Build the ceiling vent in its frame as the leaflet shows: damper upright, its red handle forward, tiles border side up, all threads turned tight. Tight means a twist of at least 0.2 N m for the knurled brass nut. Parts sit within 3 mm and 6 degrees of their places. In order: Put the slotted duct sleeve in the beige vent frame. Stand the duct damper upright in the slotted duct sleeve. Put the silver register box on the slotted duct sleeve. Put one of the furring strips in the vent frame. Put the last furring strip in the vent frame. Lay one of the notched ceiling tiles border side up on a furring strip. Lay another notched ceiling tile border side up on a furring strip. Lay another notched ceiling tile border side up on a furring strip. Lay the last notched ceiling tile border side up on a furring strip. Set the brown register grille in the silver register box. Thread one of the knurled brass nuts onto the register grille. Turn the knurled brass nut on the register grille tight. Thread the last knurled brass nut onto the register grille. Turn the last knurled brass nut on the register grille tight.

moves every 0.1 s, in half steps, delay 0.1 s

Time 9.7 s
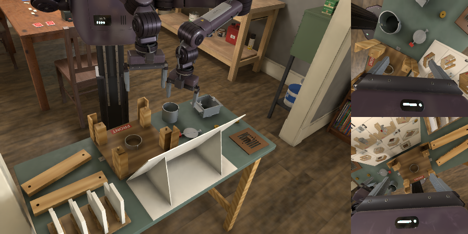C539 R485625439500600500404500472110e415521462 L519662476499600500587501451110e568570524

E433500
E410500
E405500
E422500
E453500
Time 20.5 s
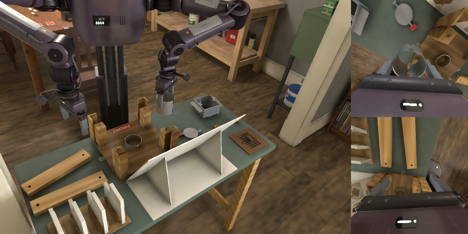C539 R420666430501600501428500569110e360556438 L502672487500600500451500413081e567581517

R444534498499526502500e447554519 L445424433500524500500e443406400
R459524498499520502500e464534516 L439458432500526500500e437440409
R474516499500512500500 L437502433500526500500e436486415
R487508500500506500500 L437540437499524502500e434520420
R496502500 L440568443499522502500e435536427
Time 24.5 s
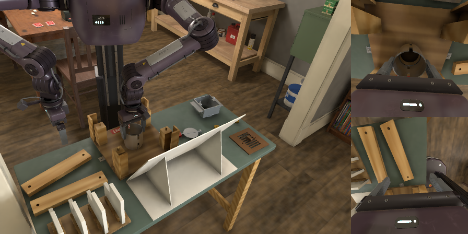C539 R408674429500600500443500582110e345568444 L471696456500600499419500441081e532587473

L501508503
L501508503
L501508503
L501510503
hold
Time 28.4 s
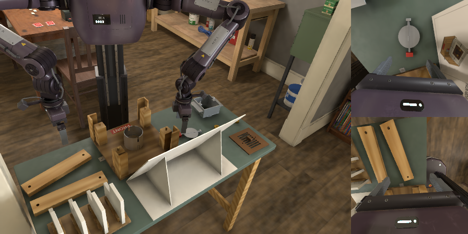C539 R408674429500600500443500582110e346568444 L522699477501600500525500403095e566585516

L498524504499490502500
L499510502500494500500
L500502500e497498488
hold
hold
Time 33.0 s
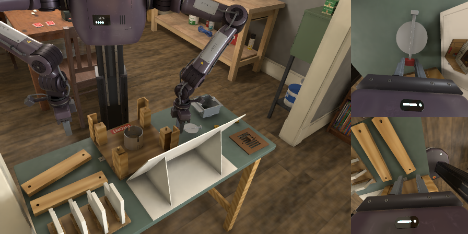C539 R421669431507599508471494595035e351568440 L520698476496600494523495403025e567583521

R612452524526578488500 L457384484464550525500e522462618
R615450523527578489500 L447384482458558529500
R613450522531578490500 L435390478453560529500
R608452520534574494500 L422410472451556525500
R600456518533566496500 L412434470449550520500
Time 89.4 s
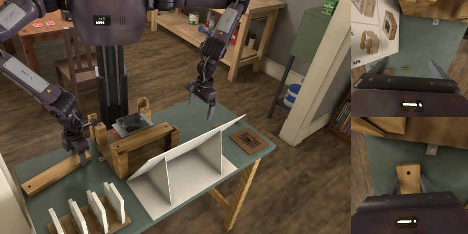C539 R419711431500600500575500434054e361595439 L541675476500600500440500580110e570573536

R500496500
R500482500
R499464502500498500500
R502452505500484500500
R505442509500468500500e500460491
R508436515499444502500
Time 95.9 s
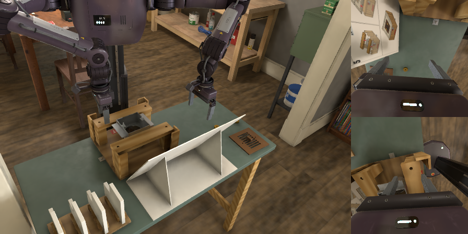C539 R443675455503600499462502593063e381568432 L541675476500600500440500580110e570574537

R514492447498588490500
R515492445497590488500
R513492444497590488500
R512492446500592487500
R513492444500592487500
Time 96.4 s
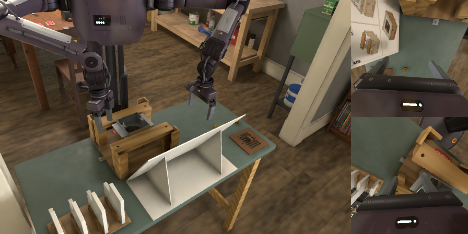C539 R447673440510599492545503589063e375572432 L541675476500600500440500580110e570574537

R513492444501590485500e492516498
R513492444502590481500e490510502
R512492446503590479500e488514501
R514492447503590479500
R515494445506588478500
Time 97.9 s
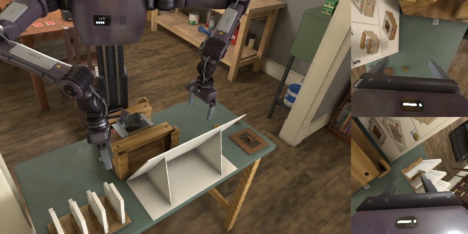C539 R461673393525591469496469405063e373594435 L541675476500600500440500580110e570574537

R513502449514578465500e516524503
R510502454513568468500
R509502462511558472500
R505502471508548477500
R502500477506536483500
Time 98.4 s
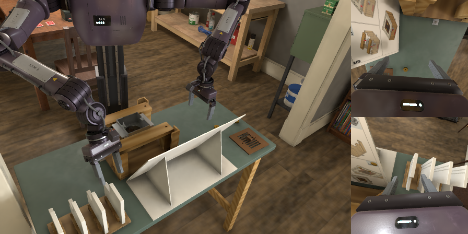C539 R464674381529588463435490425063e376599436 L541675476500600500440500580110e570574537

R502498486503524488500
R502498492502514492500
R499500497502506496500
hold
hold
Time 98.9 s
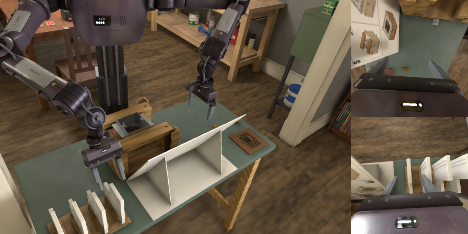C539 R465675376529587460420500440063e377602437 L541675476500600500440500580110e570574537

R498500499498500499473
R499504497
R499508497
R502508496
R503512495
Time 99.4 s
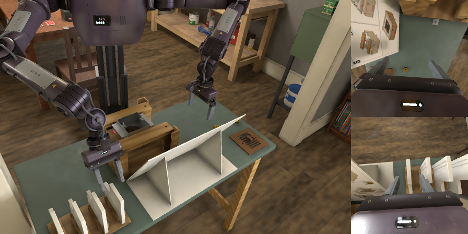C539 R466676375529587460420500440046e378603437 L541675476500600500440500580110e570574537

R503518493
R507526490
R509534486
R508528488
R503518493
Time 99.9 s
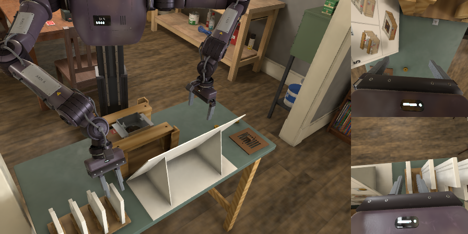C539 R468684372529587460420500440036e384605438 L541675476500600500440500580110e570574537

R499506497
L496498503
hold
hold
R499498502498500499464 L499498502500500500487
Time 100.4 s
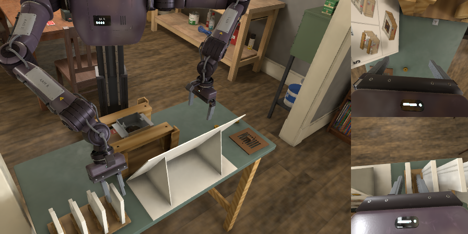C539 R469685371530587460420500440036e385606438 L541675476500600500440500580110e570574537

hold
L497498501
hold
hold
hold
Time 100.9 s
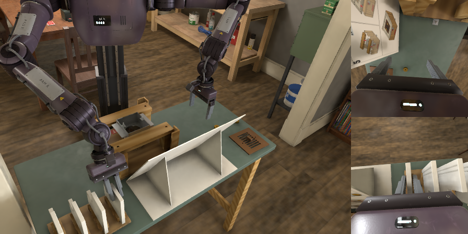C539 R469685371530586459420499440012e385606438 L541675476500600500440500580097e570574537

R496496503 L495498502
R497482501 L484490497500490504500
R497458501e500478491 L465482490500478509500
R497422501 L435466478500460518500
R496394503 L408454470502442525500
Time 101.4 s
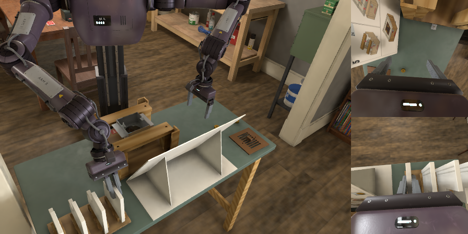C539 R469679371530586459420499440011e382602436 L535672474494600500430496572097e570573535

R498378504503500499500 L393446465503432530500
R497372507504502497500e496448485 L387442463506428534500
R500374524504504491500 L390442462511430534500
R504388548508506482500 L393444463513434533500
R506424582517510468500 L405450467512442530500
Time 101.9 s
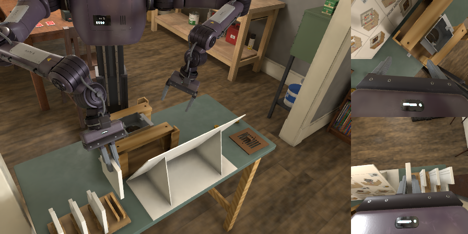C539 R469649373532586460419503442011e379592433 L509659464470595494406472521097e569572529

R508458610523514456500 L420456473511452527500e497494479
R509494626524516449500e414558542 L439466480510464522500
R510518630525516447500e408564559 L454478485507474514500
R510532629525516446500e410568575 L467496491505484509500
R511540627525516447500e416566584 L480512495503492504500
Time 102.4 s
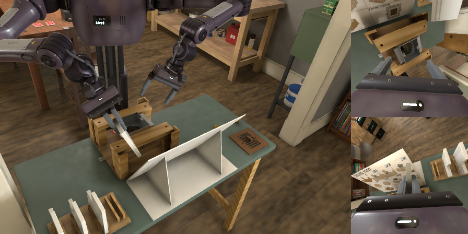C539 R471641405563572471424550460011e354606446 L489648457453587486416451478097e568571522

R510536615523514451500e428552583 L488516497
R507530603520512457500 L491516500
R503524583516512466500 L496508500
R502518563513510473500 L498502499
R502510543508506482500
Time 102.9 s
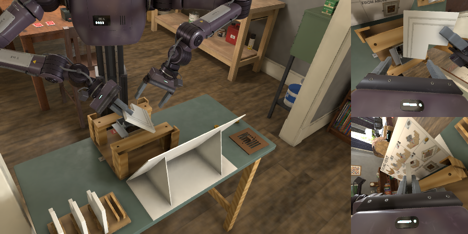C539 R473649431582550473444581480011e340615463 L486652456452587486417450475097e568572520

R501506527505502489500
R500504513
hold
hold
hold
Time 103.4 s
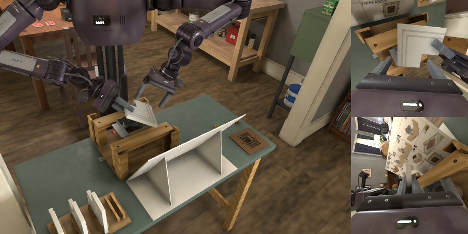C539 R473651437586544473452586485011e338617468 L486652455452587486417450475097e568572519

hold
hold
hold
R501498503 L501498503
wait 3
L495508502
L489516499499500502500
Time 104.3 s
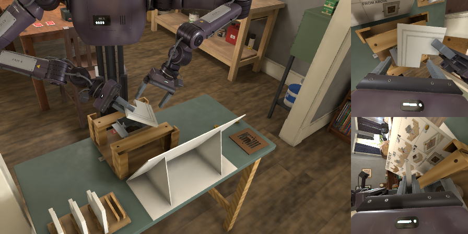C539 R474651437586544473452586485011e338618468 L486652456452587486417450475097e568572520

L485522499
L485524499
L489520499
L492512498
hold
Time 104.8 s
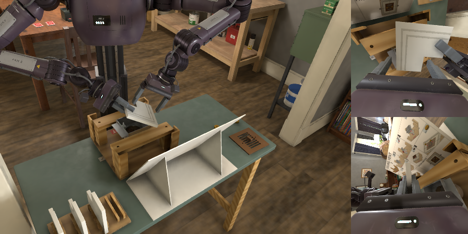C539 R474651437586544473452586485011e338618468 L483658455452586486417449476097e567575516

L498500504
hold
hold
L499498502500500500468
hold
hold
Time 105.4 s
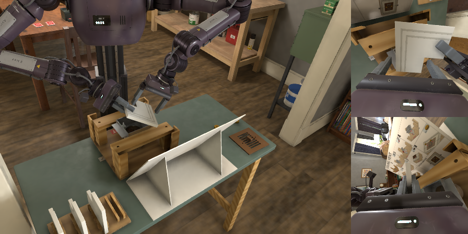C539 R474651437586544473452586485011e338618468 L483658455451586486417449476097e567575516

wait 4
L499500502
hold
hold
R498498504501500498525
hold
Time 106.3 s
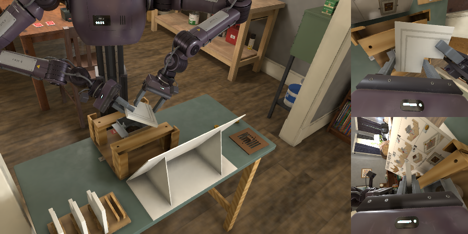C539 R474651437586544473452586485011e338618468 L483658455451586486417449476076e567575515

hold
R499498502500500500500
hold
hold
R491496505
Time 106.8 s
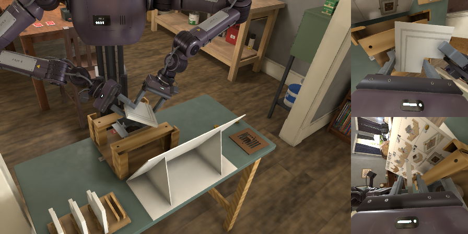C539 R474651437586544473452586486036e338618468 L483658455451586486417449476076e567575515

R478488510
R459480516
R440472520
R436474510498498504500 L503500504502496496500
R448486489495496511500 L510506507506490487500
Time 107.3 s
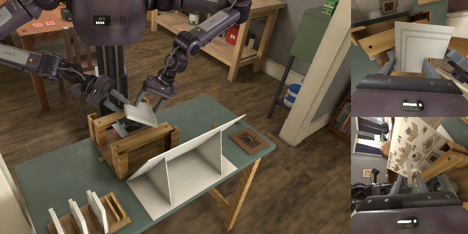C539 R465647440586544473452586486036e330610471 L483658455451586486417449476076e567575515

R467506458489494519500 L522514515512482475500
R483530423486490531500 L535522521519474460500
R491544396482488538500e548518441 L541524521521470455500
R492548386480486542500 L539522520518472457500
R491548383480486543500 L530518521514478465500
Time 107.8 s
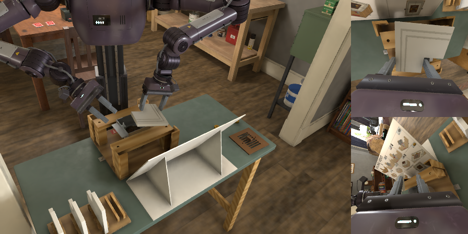C539 R457653421574561473433568470036e335606462 L491664459483598493415481451076e560572501

R490548385480486543500 L522516519512484475500
R491546387479486545500 L514520513507490486500
R491546387479486545500e585492436 L507530508503494493500
R491542392480488542500e584486442 L502532505
R490538403483488536500e579486453 L500526504
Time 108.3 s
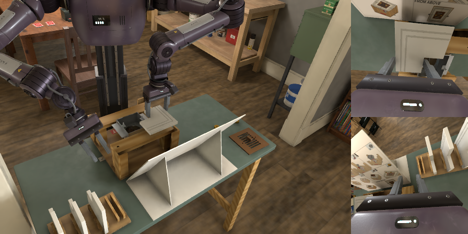C539 R455665391551580468419533451036e352607448 L495669462500600500419500441076e556573494

R492532419486490531500e570488464 L501514503
R493522435486494525500
R494516455490496517500
R497510474492498512500
R498504486495498506500
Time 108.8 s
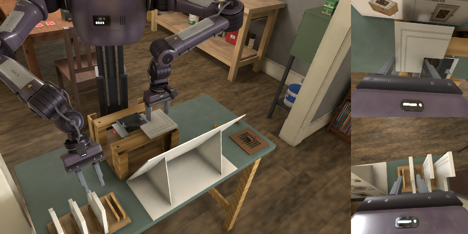C539 R453674369531587461419503441036e370604439 L496673462500600500420500441076e555575493

hold
hold
hold
hold
R504514497 L499502502
R509528491 L497506501
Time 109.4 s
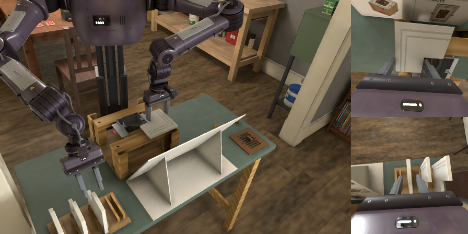C539 R453674367530586460420500440036e371603439 L495673462500600500420500441076e555575493

R514538484 L499508502
R513538482 L499506502
R510530487 L498504504
R505518494 L498500504500502500500
R503508499
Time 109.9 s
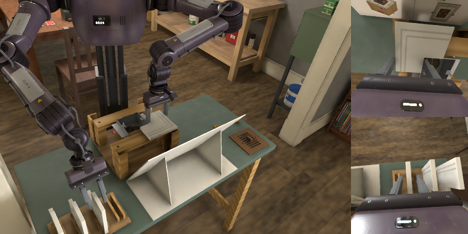C539 R456684363530587460420500441036e378606439 L495675462500600500420500441076e555576493

hold
hold
hold
L501500503
L501502503498498499500
L501506503
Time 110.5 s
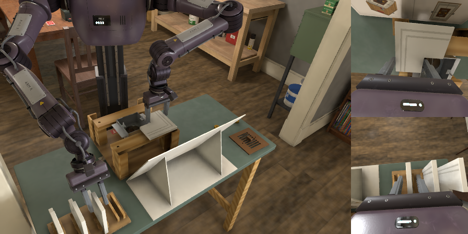C539 R457685362530586460420500440036e380607439 L495676462500600500419500441076e555576493

L499508502
L499508502
L499508502
hold
hold
